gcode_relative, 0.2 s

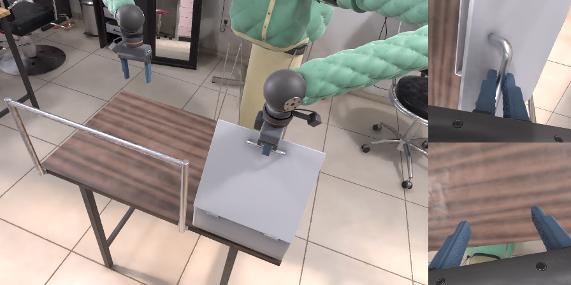R 677 -178 1013, 7 13 -99, 29 -95 -11, 80. L 756 398 1095, -17 -5 -98, 95 27 -18, 10. Camera 1330 587 1653, -62 -38 -69, -60 80 10

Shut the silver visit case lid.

T2 G91 G1 X-12.5 Y-3.9 Z-6.4 A0.3 B-0.8 C0.4 S8.9
